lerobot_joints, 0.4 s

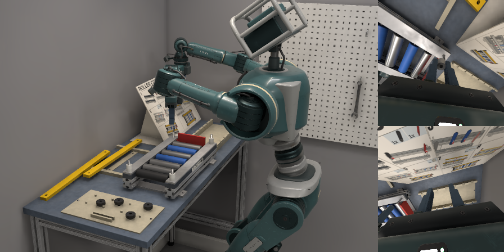R joints 91 48 -74 75 -95 106 27, 540 -342 1020, 0 -1 -100, -2 -100 1, 38. L joints 101 -5 -102 68 -75 82 91, 468 -96 952, 0 0 -100, 35 -94 0, 18. Torso joints 364. Base. Camera -318 1537 1586, 37 -86 -34, -92 -40 1
{"right_j1.pos": 90.6, "right_j2.pos": 48.4, "right_j3.pos": -74.0, "right_j4.pos": 74.7, "right_j5.pos": -94.6, "right_j6.pos": 105.9, "right_j7.pos": 26.9, "right_grip.pos": 34, "left_j1.pos": 100.9, "left_j2.pos": -5.5, "left_j3.pos": -101.8, "left_j4.pos": 67.5, "left_j5.pos": -74.8, "left_j6.pos": 82.4, "left_j7.pos": 91.4, "left_grip.pos": 16, "t1.pos": 364.3, "forward.pos": 0.0, "left.pos": 0.0, "turn_left.pos": 0.0}

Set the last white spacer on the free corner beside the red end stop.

{"right_j1.pos": 90.6, "right_j2.pos": 48.4, "right_j3.pos": -74.0, "right_j4.pos": 74.7, "right_j5.pos": -94.6, "right_j6.pos": 105.9, "right_j7.pos": 26.9, "right_grip.pos": 34, "left_j1.pos": 100.0, "left_j2.pos": -7.8, "left_j3.pos": -102.0, "left_j4.pos": 65.3, "left_j5.pos": -75.2, "left_j6.pos": 82.0, "left_j7.pos": 90.9, "left_grip.pos": 0, "t1.pos": 364.3, "forward.pos": 0.0, "left.pos": 0.1, "turn_left.pos": 0.0}
